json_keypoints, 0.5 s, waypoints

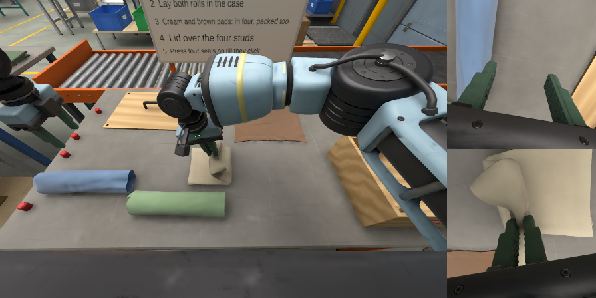R 486 35 82, 2 -27 -96, 1 96 -27, 9. L 499 444 145, 2 1 -100, 100 1 2, 59. Base. Head 0 53. Camera 196 0 479, 60 0 -80, 0 -100 0
{"right": {"points": [483.4, 67.4, 197.4, 485.4, 20.8, 85.9, 485.6, 48.4, 78.0]}, "left": {"points": [497.4, 442.6, 265.0, 538.8, 444.0, 145.7, 459.6, 443.5, 144.5]}, "base": [0.0, 0.0, 0.000], "head": [0.001, 0.925]}

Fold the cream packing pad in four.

{"right": {"points": [483.2, 93.2, 171.1, 485.4, 40.8, 62.3, 485.6, 65.9, 53.5]}, "left": {"points": [497.5, 442.7, 264.9, 538.9, 444.1, 145.5, 459.7, 443.6, 144.3]}, "base": [-0.1, 0.1, 0.000]}
